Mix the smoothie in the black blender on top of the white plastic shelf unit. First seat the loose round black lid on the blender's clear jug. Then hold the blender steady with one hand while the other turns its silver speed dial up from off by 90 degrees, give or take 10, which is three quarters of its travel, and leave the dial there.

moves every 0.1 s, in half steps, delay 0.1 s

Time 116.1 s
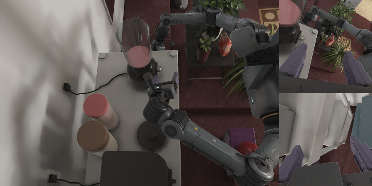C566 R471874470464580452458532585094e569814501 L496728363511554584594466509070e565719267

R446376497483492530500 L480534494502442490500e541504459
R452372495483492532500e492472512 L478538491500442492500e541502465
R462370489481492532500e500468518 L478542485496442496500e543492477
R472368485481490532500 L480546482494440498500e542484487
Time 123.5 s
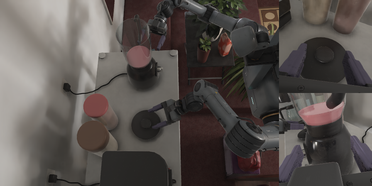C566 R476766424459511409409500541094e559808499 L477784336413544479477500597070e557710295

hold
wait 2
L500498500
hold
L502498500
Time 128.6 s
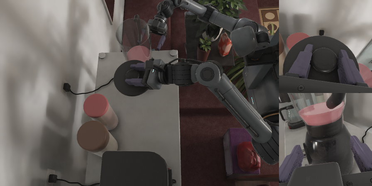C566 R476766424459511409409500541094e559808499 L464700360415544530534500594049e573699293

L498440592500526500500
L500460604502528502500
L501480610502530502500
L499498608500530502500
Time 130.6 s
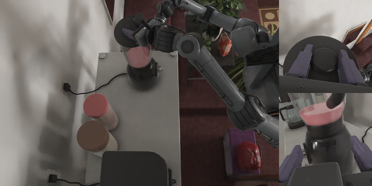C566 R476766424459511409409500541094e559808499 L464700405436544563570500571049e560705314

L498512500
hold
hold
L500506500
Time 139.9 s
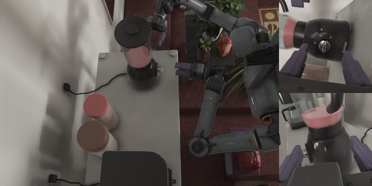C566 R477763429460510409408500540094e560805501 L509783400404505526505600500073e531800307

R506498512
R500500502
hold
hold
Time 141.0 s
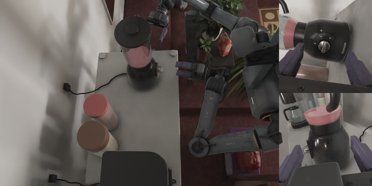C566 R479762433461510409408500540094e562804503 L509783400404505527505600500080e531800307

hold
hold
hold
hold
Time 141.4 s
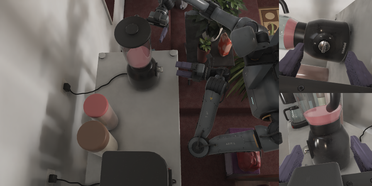C566 R479762433461510409408500540094e562804503 L509783400404505527505600500080e531800307

hold
hold
hold
hold
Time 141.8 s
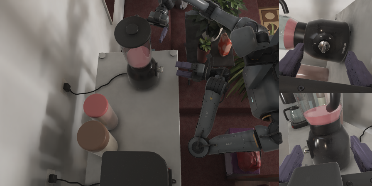C566 R479762433461510409408500540094e562804503 L509783400404505527505600500080e531800307

done
